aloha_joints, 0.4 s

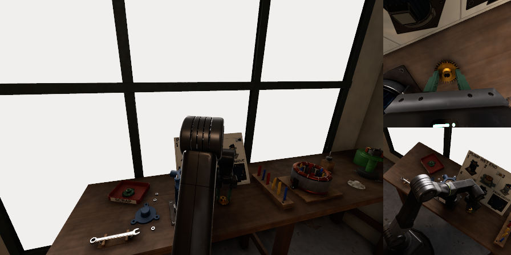R joints 18 38 78 0 64 -9, 542 -228 783, 0 0 -100, -17 -99 0, 40. Torso joints 264. Base. Camera -75 -10 1350, 95 -9 -30, -10 -100 0
[0.319, 0.669, 1.364, 0.000, 1.109, -0.153, 0.37, 0.264, 0.000, 0.000, 0.000]

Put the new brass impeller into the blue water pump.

[0.318, 0.668, 1.365, 0.002, 1.105, -0.153, 0.00, 0.264, 0.000, 0.000, 0.000]
